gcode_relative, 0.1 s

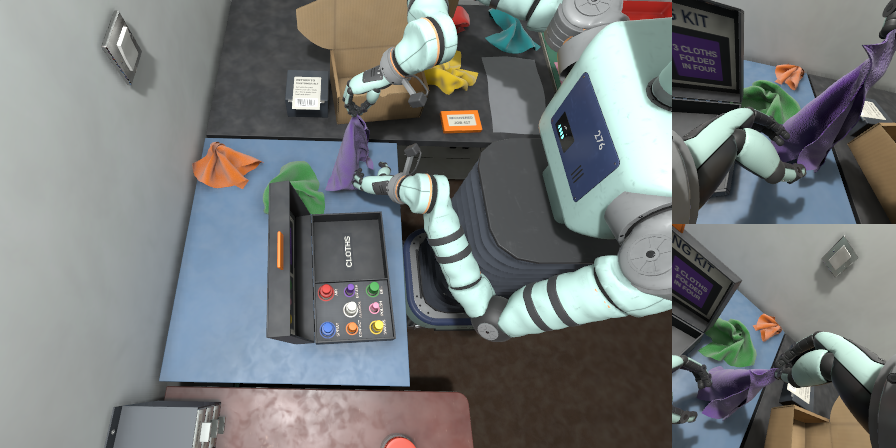R 471 -129 262, 0 0 -100, 98 -18 0, 0, tips 12 42 103, 18 53 105, 4 48 103. L 438 -75 124, -1 -82 -57, -92 -21 32, 39, tips 13 -13 104, 17 -65 105, 4 -65 106. Base. Camera 539 379 870, -2 -39 -92, -100 1 2

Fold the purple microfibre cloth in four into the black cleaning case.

T2 G91 G1 X0.5 Y-0.8 Z-0.9
